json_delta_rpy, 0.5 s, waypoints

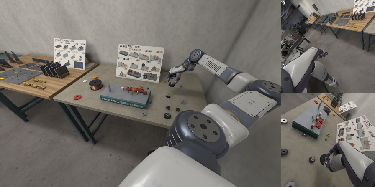R 266 -690 109, -1 -1 -100, 99 15 -1, 6, tips 15 33 124, 16 62 125, 7 44 64, -10 41 57, -21 41 52. L 515 366 574, 0 0 -100, -100 0 0, 96, tips 15 12 123, 21 -106 124, 4 -106 125, -13 -107 122, -28 -104 102. Base. Head -55 40. Camera 99 -70 508, 45 -63 -64, -81 -58 0

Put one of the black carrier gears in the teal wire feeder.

{"right": {"position": {"x": 117.6, "y": 108.2, "z": 23.1}, "rotation": {"roll": 0.6, "pitch": -0.1, "yaw": 0.4}, "grip": 0.00, "thumb": {"thumb_x": 1.3, "thumb_y": 9.4, "thumb_z": -2.9}, "index": {"index_x": 1.0, "index_y": -10.0, "index_z": -3.0}, "middle": {"middle_x": 0.0, "middle_y": 0.8, "middle_z": -0.8}, "ring": {"ring_x": -1.0, "ring_y": 1.1, "ring_z": -1.2}, "little": {"little_x": 0.0, "little_y": 1.1, "little_z": -1.1}}, "left": {"position": {"x": 0.1, "y": 0.4, "z": -0.1}}, "base": {"forward": 0.0, "left": 0.1, "turn_left": 0.0}, "head": {"pan": 0.1, "tilt": -0.1}}
